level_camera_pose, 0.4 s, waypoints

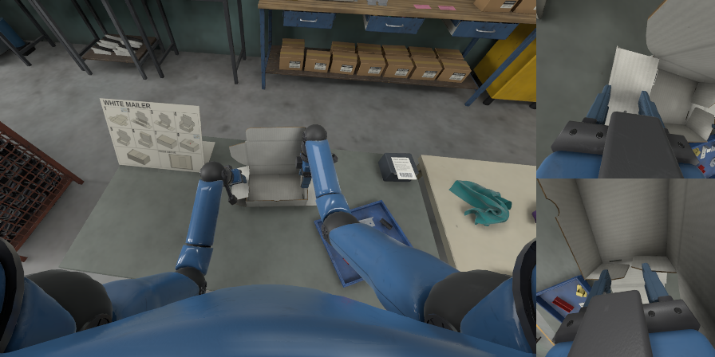R 147 753 468, -4 99 -15, -3 15 99, 57. L -127 756 459, 19 89 41, 96 -25 9, 51. Base. Head 0 58. Camera 841, 0 85 53, 100 0 0
R537688367496599485497515599057 L468689365519589541596475509051 B500500500 E500500

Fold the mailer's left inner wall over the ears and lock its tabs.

R539689367497599485497515599058 L468690365518590540597476509051
